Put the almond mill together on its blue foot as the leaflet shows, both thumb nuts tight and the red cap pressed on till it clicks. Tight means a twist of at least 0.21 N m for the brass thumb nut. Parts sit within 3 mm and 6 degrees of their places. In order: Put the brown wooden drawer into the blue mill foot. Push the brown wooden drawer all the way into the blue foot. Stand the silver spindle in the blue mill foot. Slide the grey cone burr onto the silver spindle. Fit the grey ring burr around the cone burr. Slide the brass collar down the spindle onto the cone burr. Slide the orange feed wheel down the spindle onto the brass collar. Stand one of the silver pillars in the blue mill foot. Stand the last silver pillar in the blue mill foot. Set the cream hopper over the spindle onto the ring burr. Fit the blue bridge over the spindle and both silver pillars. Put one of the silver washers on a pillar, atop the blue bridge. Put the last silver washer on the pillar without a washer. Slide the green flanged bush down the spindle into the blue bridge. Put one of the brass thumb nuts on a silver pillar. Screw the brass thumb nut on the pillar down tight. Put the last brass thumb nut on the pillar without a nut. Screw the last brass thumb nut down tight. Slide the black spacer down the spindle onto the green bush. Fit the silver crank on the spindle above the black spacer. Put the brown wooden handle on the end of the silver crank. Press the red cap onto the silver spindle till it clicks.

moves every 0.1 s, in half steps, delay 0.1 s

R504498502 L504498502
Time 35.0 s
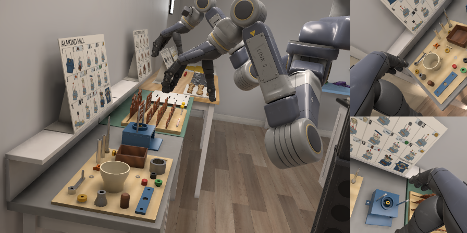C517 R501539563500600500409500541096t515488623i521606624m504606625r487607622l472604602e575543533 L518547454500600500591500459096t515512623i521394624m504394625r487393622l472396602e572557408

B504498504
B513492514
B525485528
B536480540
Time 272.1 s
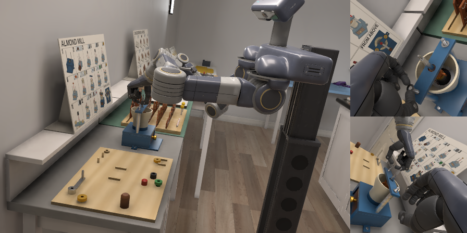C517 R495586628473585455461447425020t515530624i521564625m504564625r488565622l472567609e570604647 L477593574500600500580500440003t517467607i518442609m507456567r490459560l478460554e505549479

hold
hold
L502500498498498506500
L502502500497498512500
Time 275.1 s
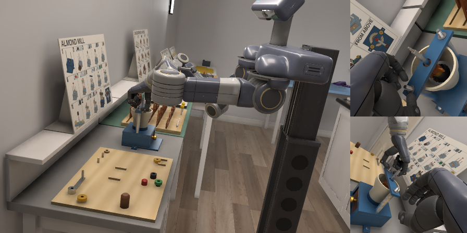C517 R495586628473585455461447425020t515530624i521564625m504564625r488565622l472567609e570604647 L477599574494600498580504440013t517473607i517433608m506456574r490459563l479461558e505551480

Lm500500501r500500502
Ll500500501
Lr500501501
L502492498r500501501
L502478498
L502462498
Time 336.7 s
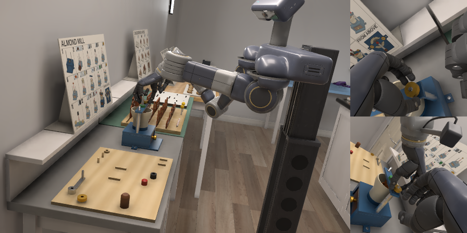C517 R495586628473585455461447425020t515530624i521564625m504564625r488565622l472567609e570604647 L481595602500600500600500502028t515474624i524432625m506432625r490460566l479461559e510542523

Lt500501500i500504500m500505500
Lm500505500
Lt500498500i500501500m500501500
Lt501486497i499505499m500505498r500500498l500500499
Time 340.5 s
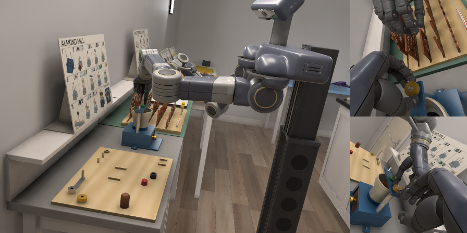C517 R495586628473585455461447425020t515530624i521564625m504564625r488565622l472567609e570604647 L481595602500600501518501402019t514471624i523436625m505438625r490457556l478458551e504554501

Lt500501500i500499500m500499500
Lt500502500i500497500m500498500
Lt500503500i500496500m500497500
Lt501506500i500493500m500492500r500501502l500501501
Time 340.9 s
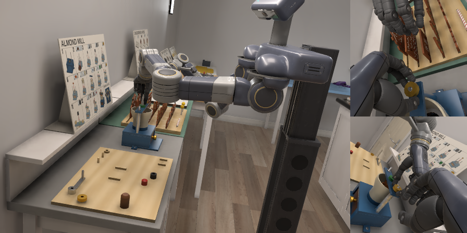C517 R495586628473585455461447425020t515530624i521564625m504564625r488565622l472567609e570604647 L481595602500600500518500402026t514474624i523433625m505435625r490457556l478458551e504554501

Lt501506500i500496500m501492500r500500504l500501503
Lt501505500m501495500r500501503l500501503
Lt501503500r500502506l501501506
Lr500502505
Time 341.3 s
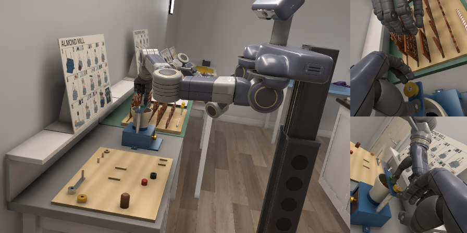C517 R495586628473585455461447425020t515530624i521564625m504564625r488565622l472567609e570604647 L481595602500600500518500402036t515479624i523429625m506428625r490459561l478460555e504554501

Lr500501505l501501504
L502498498r500500502
Lt501500500r500500502
Lt500499500
Lt500498500
L502498498500488500500t499499500i500499500m500499500
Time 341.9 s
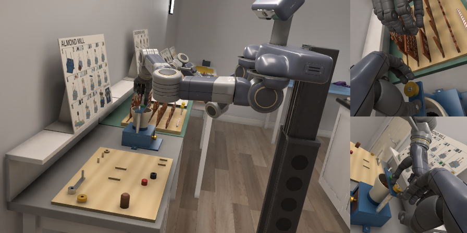C517 R495586628473585455461447425020t515530624i521564625m504564625r488565622l472567609e570604647 L481595602500600500518500402036t516479624i523429625m506428625r490460566l479461559e504554501

L502498498500466500500
L502498496500444500500e498470496
L502498496500430500500
L502498498500424500500e504458524
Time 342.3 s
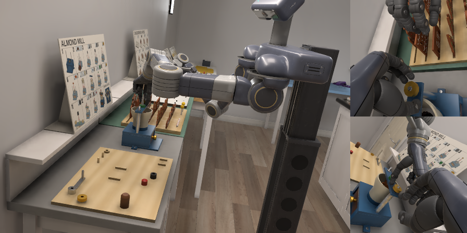C517 R495586628473585455461447425020t515530624i521564625m504564625r488565622l472567609e570604647 L481595602500600500553500416037t515479624i523428625m506427625r490460566l479461559e504549501

L504498500500422500500
L502498500500430502500
L502498498500442502500
L502498496500460500500
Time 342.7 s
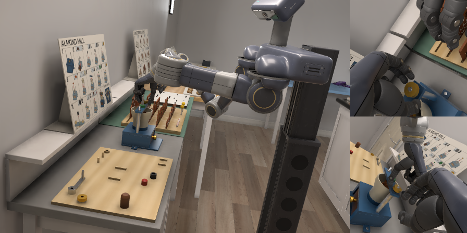C517 R495586628473585455461447425020t515530624i521564625m504564625r488565622l472567609e570604647 L481595602499600500588500453037t515479624i523428625m506427625r490460566l479461559e505543510

L502498496500482500500
L502498498
hold
hold
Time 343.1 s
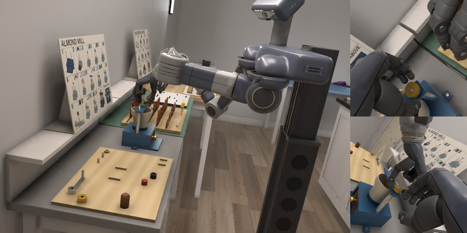C517 R495586628473585455461447425020t515530624i521564625m504564625r488565622l472567609e570604647 L481595602499600500592500460037t515479624i523428625m506427625r490460566l479461559e506543512

hold
hold
L504500498
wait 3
Lt500496500i500505500m500505500
hold
Lt500496500i500505500m500505500
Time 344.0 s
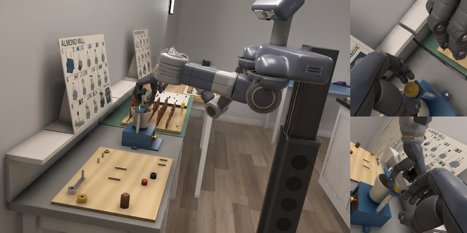C517 R495586628473585455461447425020t515530624i521564625m504564625r488565622l472567609e570604647 L481595602500600500592500460032t515477624i523430625m506430625r490460566l479461559e506543512

Lt500496500i500505500m500505500
Li500505500m500505500
Lt500496500i500505500m500505500
Lt500501500i500501500m500501500
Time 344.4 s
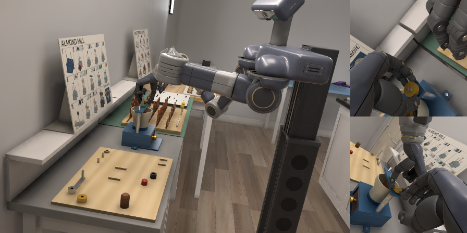C517 R495586628473585455461447425020t515530624i521564625m504564625r488565622l472567609e570604647 L481595602500600500592500460023t515474624i524435626m506436626r490460566l479461559e506543512

Lt501488497i499506498m500505498r500500499l500500499
Lt502476492i498511496m499510495r500500497l500500498
Lt503468487i498516494m499515493l501500497
Lt504470488r500500497
Lt504470488i497516494m500515493r500500497l501499498
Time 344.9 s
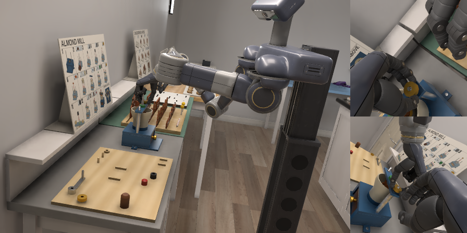C517 R495586628473585455461447425020t515530624i521564625m504564625r488565622l472567609e570604647 L481595602500600500592500460019t514471624i524437625m506437625r490460563l479461557e506543512

Lr500500497l500500498
Lr500500497l500500498
hold
Lr500499497l500499498
hold
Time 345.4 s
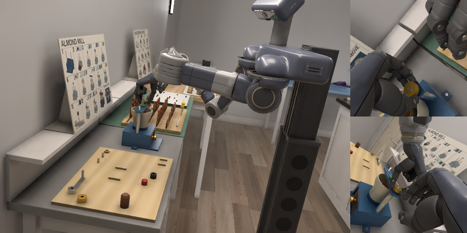C517 R495586628473585455461447425020t515530624i521564625m504564625r488565622l472567609e570604647 L481595602500600500592500460019t514471624i523437625m507437625r490460559l479460554e506543512

hold
L500496496t505470488r500499498l500499498
Le500496504
hold
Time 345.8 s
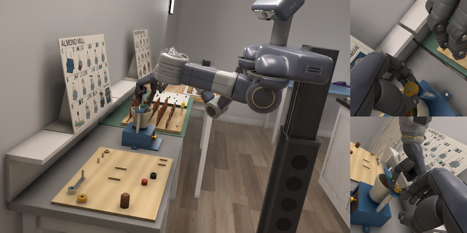C517 R495586628473585455461447425020t515530624i521564625m504564625r488565622l472567609e570604647 L481595602500600500592500460019t515471624i523437625m507437625r490459557l479459551e506542512

Lm499514494r499498499l500499500
L502498498502502500500
L502498498502518500500
L502498498500534500500
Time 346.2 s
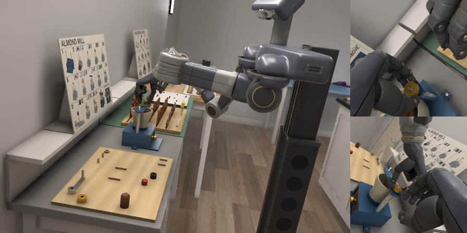C517 R495586628473585455461447425020t515530624i521564625m504564625r488565622l472567609e570604647 L481595602500600500591500458019t516471624i523437625m506438625r490457556l478458551e505543510

L502498498500540500500e494508476
L502498500500540500500t500469487
L504498500500540500500
L504498500502542500500
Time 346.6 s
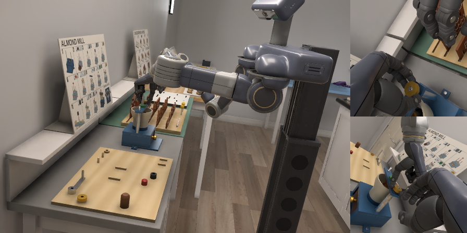C517 R495586627473585455461447425020t515530624i521564625m504564625r488565622l472567609e570604647 L481595602500600500577500436019t518471624i523437625m506439624r490457556l478458551e504544506

L504498498502542500500t499470488e497512482
L504498498500542500500
L504498500500540500500
L504498498502538500500
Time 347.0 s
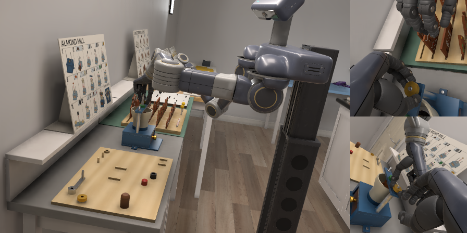C517 R495586628473585455461447425020t515530624i521564625m504564625r488565622l472567609e570604647 L481595602500600500550500413019t518471624i523437625m506439625r490457556l478458551e504549501

L504498498502524500500t498470488
hold
hold
hold
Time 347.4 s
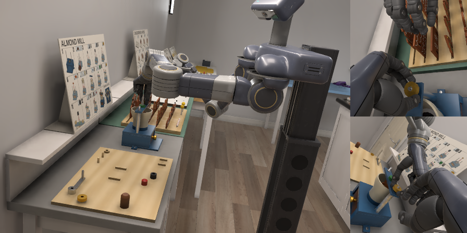C517 R495586628473585455461447425020t515530624i521564625m504564625r488565622l472567609e570604647 L481595602500600500537500407019t517471624i523437625m506438625r490457556l478458551e504551500

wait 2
Lt499484495i500508497m500507497
Lt500501500i500501500m500501500
Lt500501500i500498500m500499500
Lt500502500i499497500m500497500
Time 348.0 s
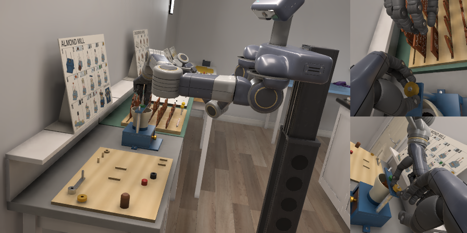C517 R495586628473585455461447425020t515530624i521564625m504564625r488565622l472567609e570604647 L481595602500600501537500407023t516473624i523435625m506437625r490457556l478458551e504551500

L502498498t500503500i499496500m500496500
Lt499505500i500494500m500492500r500501502l500501501
Lr501503503l501502505
Li501497500r500501505l500501503
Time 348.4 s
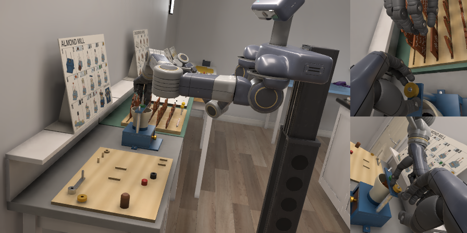C517 R495586628473585455461447425020t515530624i521564625m504564625r488565622l472567609e570604647 L481595602500600500537500407034t516478624i523429625m506429625r490458558l478459553e504551501

Lr500501503l501502505
Lm501500500r500499504l500501504
Lr500499504
Lt500499500
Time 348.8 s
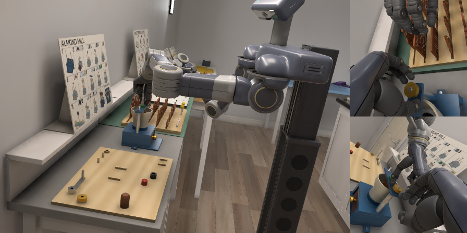C517 R495586628473585455461447425020t515530624i521564625m504564625r488565622l472567609e570604647 L481595602500600500537500407036t515479624i523428625m506428625r490459562l478461558e504551501

Lr500500502l501500501
Lr500501501
Lr500501501l501500501
L502498496500484500500t499501500i500499500m500499500
L502498496498456500500r500501501
